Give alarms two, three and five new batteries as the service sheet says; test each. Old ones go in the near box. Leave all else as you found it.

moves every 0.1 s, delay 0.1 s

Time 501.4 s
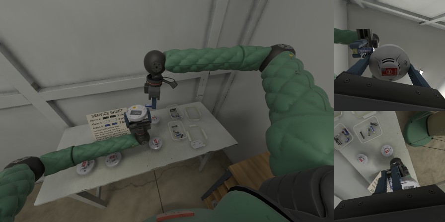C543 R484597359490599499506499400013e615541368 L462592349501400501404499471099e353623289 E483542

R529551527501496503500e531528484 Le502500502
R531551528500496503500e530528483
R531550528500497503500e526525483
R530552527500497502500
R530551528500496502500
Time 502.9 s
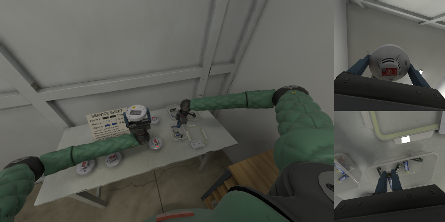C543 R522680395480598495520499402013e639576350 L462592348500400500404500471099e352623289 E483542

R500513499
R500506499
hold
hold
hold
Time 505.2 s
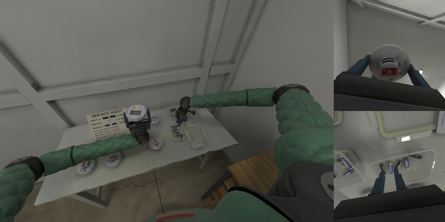C543 R521671398481598495522500402026e639572351 L462592349500400500404500471099e352623289 E483542

R493472560502495492500e463490528
R492474564502495492500e459489529
R494475558502495493500
R495478548503495494500
R497485536503496495500
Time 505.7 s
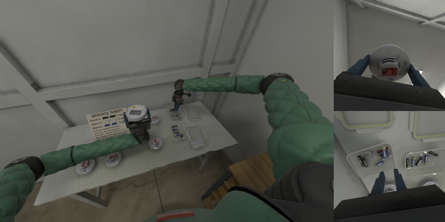C543 R519656427494600497530499405026e625565362 L462592348500400500404500471099e353623289 E483542

R498496521502498496500
R499502511502499497500
R499502503501499498500
hold
hold
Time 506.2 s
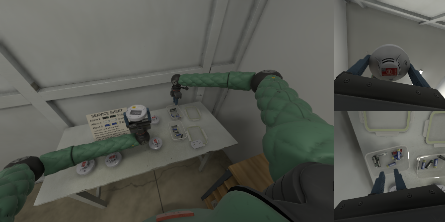C543 R518653439500600499534499406026e617564367 L462592348500400500404500471099e353623289 E483542

hold
hold
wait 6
R497507504505500502496
R494518510509501504500e495511501
R490532517511501505500e486518505
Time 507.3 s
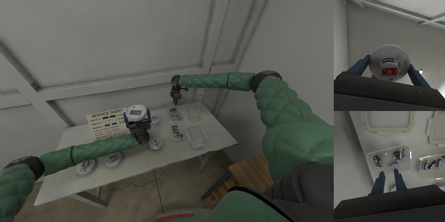C543 R517656441498600504534504406026e617565367 L462592348500400500404500471099e353623289 E483542

R487542523512501505500e479525507
R487545521511501505500e480529505
R489541518511500505500e483529503
R494528511507500503500e485521503
R496520505
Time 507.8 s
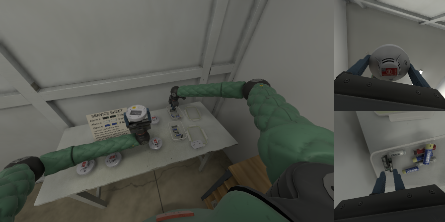C543 R512678451490597522532524408022e612576367 L462592348500400500404500471099e353623289 E483542

R497512503
R498510501501500500500
R499504501
hold
hold
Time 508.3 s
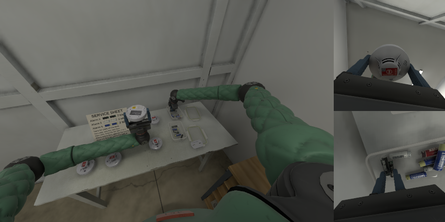C543 R511685453489597524531526409022e609580368 L462592348500400500404500471099e353623289 E483542

hold
hold
R500498498500500500478
hold
R499498499
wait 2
